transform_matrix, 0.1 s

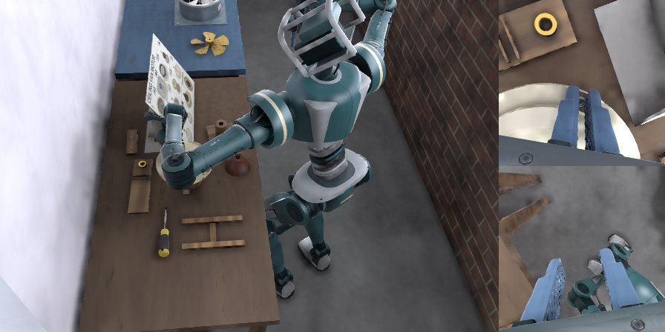R 427 -277 230, 1 1 -100, -66 -75 -1, 36. L 363 420 105, 28 11 -95, 38 -92 0, 8. Base. Camera -716 919 1371, 49 -41 -76, -62 -79 3
right matrix: 0.753 -0.658 0.006 0.427 -0.658 -0.753 0.011 -0.277 -0.003 -0.012 -1.000 0.230; gripper: 0.036
left matrix: 0.880 0.384 0.279 0.363 0.367 -0.923 0.113 0.420 0.301 0.003 -0.954 0.105; gripper: 0.008
base: 0.000 0.000 0.000

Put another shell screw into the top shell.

left matrix: 0.880 0.384 0.279 0.363 0.368 -0.923 0.112 0.420 0.301 0.004 -0.954 0.105; gripper: 0.023
base: 0.000 0.000 -0.001
